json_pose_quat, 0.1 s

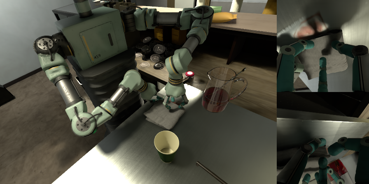R 333 137 924, 12 49 -86, 11 86 50, 10, tips 0 0 147, 17 10 109, -17 10 108. L 442 150 961, -1 -1 -100, 92 39 -2, 45, tips 0 30 146, 26 -15 147, -27 -15 146. Camera 769 -218 1519, -65 35 -68, 59 79 -15
{"right": {"position": [0.333, 0.137, 0.924], "rotation": [0.045, 0.071, 0.962, 0.259], "gripper": 0.010, "thumb": [0.000, 0.000, 0.147], "index": [0.017, 0.010, 0.109], "middle": [-0.017, 0.010, 0.108]}, "left": {"position": [0.442, 0.150, 0.961], "rotation": [0.001, -0.550, -0.835, 0.009], "gripper": 0.045, "thumb": [0.000, 0.030, 0.146], "index": [0.026, -0.015, 0.147], "middle": [-0.027, -0.015, 0.146]}}

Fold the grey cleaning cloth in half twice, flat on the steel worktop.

{"right": {"position": [0.335, 0.138, 0.924], "rotation": [0.049, 0.061, 0.961, 0.264]}, "left": {"position": [0.441, 0.149, 0.947], "rotation": [-0.001, -0.559, -0.829, -0.001], "thumb": [0.000, 0.031, 0.146], "index": [0.027, -0.015, 0.147], "middle": [-0.026, -0.015, 0.146]}}
